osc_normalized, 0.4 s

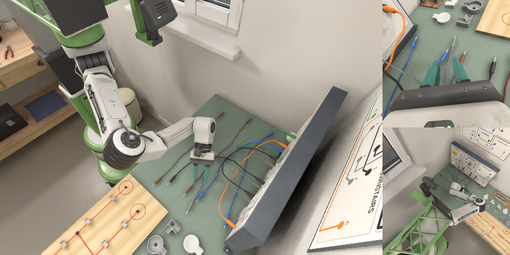R 825 4 917, 42 -64 -64, -84 -54 0, 34. Base. Camera 994 -226 1691, -39 43 -81, 76 65 -2

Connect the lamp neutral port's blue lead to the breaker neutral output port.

[0.086, -0.003, -0.041, -0.004, 0.000, -0.060, 0.28, 0.000, 0.000, 0.000]
